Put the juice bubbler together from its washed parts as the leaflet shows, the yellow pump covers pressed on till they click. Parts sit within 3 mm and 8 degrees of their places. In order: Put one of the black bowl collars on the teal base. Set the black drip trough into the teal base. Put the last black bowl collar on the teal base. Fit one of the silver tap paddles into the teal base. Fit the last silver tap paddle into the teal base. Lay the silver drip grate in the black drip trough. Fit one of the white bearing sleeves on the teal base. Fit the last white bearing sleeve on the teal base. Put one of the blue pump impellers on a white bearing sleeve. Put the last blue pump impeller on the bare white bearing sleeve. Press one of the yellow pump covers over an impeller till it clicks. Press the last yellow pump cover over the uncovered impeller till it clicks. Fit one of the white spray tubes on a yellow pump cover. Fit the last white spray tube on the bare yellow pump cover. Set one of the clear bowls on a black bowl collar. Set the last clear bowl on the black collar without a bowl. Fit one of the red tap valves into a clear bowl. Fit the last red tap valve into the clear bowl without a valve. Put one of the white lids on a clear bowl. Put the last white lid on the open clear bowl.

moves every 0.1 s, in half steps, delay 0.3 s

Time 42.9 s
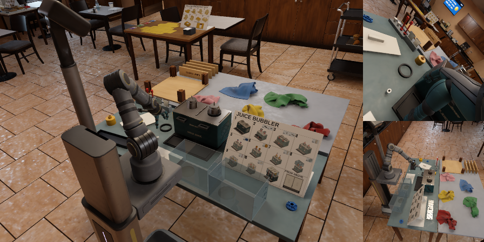C533 R456713573500600500544500590081t512490603i518589604m503590605e428611496

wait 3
B497507500
B492518500
B487532500
B482544500
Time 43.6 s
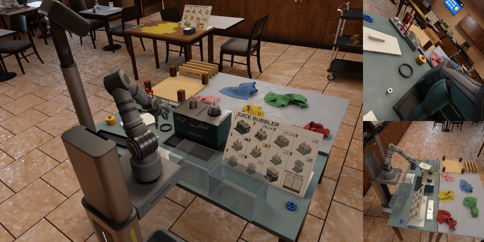C533 R456713573500600500544500590081t512490603i518589604m503590605e428611496

R498500502 B478553501
B475559501
B474561501
B475560500
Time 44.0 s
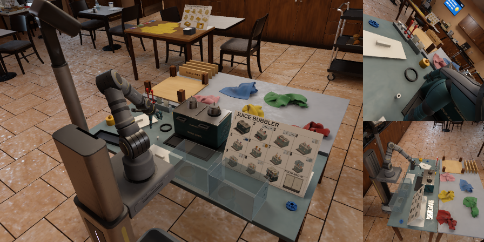C533 R442713577500600500544500590081t512490603i518589604m503590605e411611500

B477556500
B480548500
B484537500
B490523500
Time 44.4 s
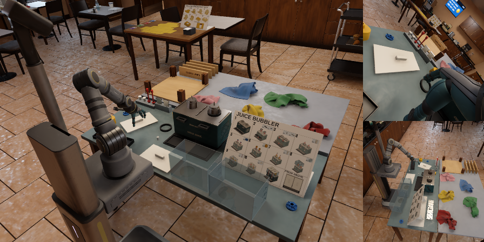C533 R416713584500600500544500590081t512490603i518589604m503590605e386611507

hold
hold
hold
hold
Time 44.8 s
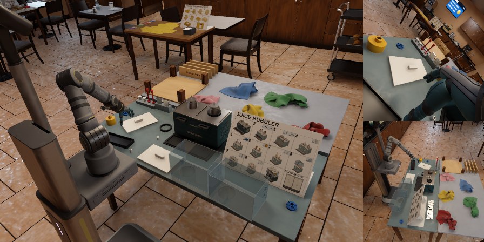C533 R402713587500600500544500590081t512490603i518589604m503590605e375611510

R498502500
R488510499
R474522495
R446542494500502500500
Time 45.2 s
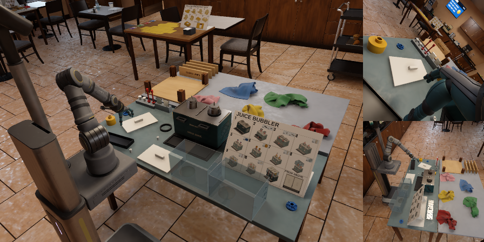C533 R402713587500600500544500590081t512490603i518589604m503590605e375611510

R426560491500504500500
R411572490
R409576489500504500500
R421568491
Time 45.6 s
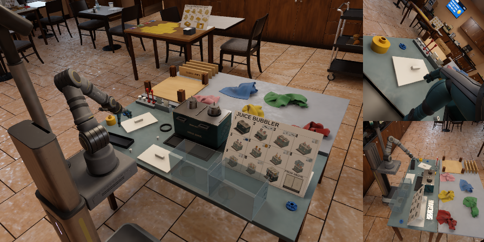C533 R397718586500600500544500590081t512490603i518589604m503590605e368615511

R438558493
R460542495
R474530495
R484518498
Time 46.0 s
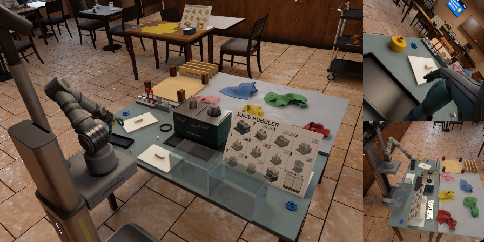C533 R382730585500600500546500589081t512490603i518589604m503590605e355625511

R490512499500502500500
hold
hold
hold
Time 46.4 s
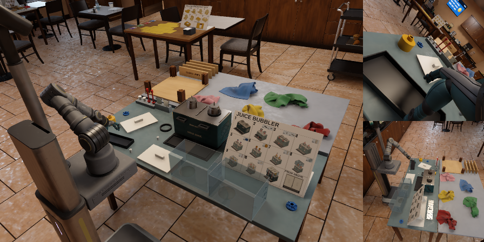C533 R377735584500600500546500589081t512490603i518589604m503590605e351629511

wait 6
R500514502
R500526504502498502500
R500534504
R502532504
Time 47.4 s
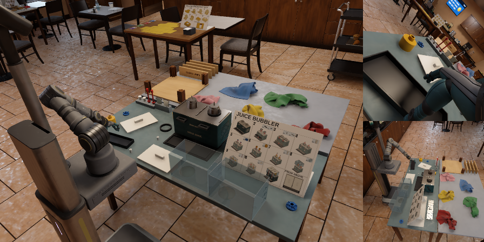C533 R376736584500600500547500588081t512490603i518589604m503590605e350630511

R502524502500500500500
R502516500
hold
hold
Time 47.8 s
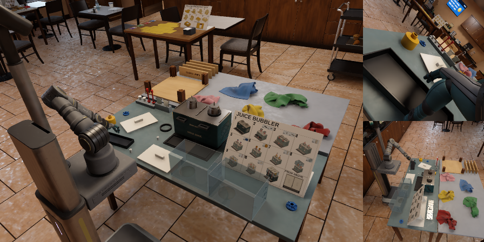C533 R376741585500600500546500589081t512490603i518589604m503590605e351633515

hold
R502500500t500510501i500495501m500495500
hold
Rt500509501i500495501m500495500
Rt500501500i500494500m500495500
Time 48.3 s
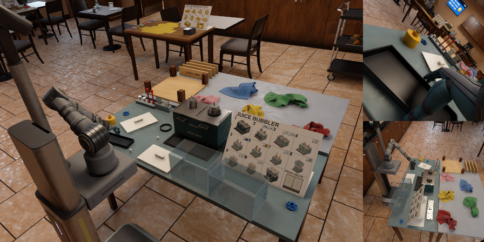C533 R376743585500600500546500589081t512490603i518589604m503590605e351634515

Ri500499500m500495500
Rm500495500
Rt500505501i500498501m500500501
Rt500511501i500493501m500499500
Rt500517501i500490501m500497500
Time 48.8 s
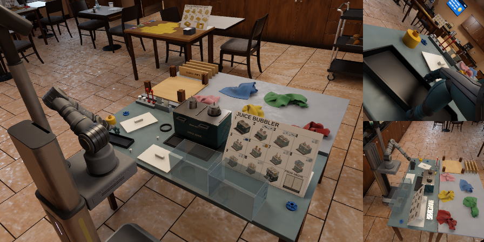C533 R376743585500600500546500589074t513497604i518583605m503583606e351634515

Rt501518501i500489501m500495500
Rm500494500
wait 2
R506484499
R515468496
R541450491
R571446482500502500500
R603452476500504500500
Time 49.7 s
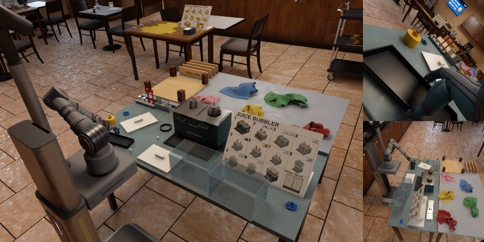C533 R377741585500600500546500589071t513499604i518582605m503583605e351632514

R620466470500506500500
R633478467
R635488467500504500500
R635492467500504500500
